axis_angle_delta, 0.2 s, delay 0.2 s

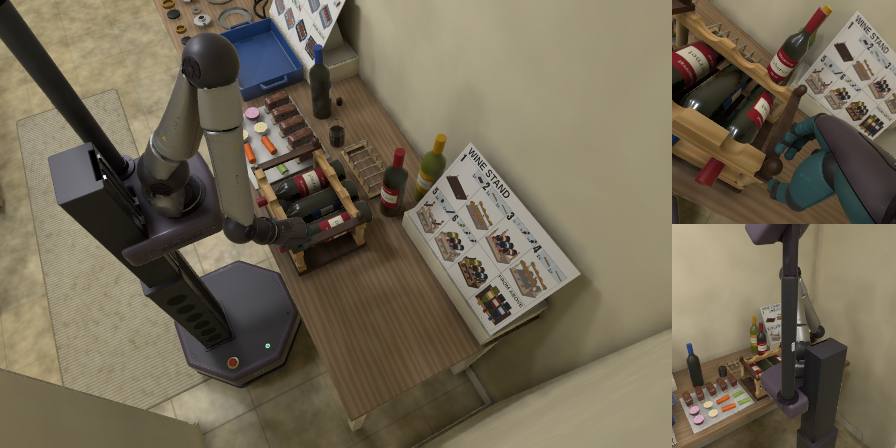R 285 -197 204, 1 1 -100, 100 0 1, 32, tips 14 23 124, 24 70 125, 6 70 126, -10 40 63, -21 39 58. Base. Camera 165 -731 1255, 20 44 -87, 89 -45 -2

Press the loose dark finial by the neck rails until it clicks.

position: -1.8 -0.7 0.9; rotation: -0.17 0.98 0.12 0.6; gripper: 3.2; thumb: 0.0 0.0 0.0; index: 0.0 0.0 0.0; middle: 0.0 0.0 0.0; ring: 0.0 0.0 0.3; little: 0.0 0.0 0.2
base: 0.0 0.0 0.0
